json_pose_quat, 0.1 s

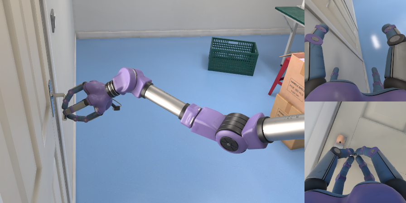R 915 -365 1001, 80 30 -53, -15 94 31, 15, tips 0 -20 180, 19 -2 179, 0 15 178, -18 0 179. L 401 345 747, 55 -69 -47, -64 -71 29, 195, tips 0 110 179, 110 0 179, 0 -110 179, -110 0 179. Camera 326 428 1670, 27 -80 -54, -94 -35 6
{"right": {"position": [0.915, -0.365, 1.001], "rotation": [0.454, 0.006, 0.874, 0.176], "gripper": 0.015, "thumb": [0.000, -0.020, 0.180], "index": [0.019, -0.002, 0.179], "middle": [0.000, 0.015, 0.178], "ring": [-0.018, 0.000, 0.179]}, "left": {"position": [0.401, 0.345, 0.747], "rotation": [0.296, 0.825, -0.237, 0.419], "gripper": 0.195, "thumb": [0.000, 0.110, 0.179], "index": [0.110, 0.000, 0.179], "middle": [0.000, -0.110, 0.179], "ring": [-0.110, 0.000, 0.179]}}

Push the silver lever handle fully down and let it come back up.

{"right": {"position": [0.916, -0.364, 1.013], "rotation": [0.416, 0.045, 0.879, 0.227], "gripper": 0.000, "thumb": [0.000, -0.014, 0.177], "index": [0.016, 0.002, 0.178], "middle": [0.002, 0.013, 0.176], "ring": [-0.018, -0.012, 0.180]}, "left": {"position": [0.401, 0.344, 0.746]}}
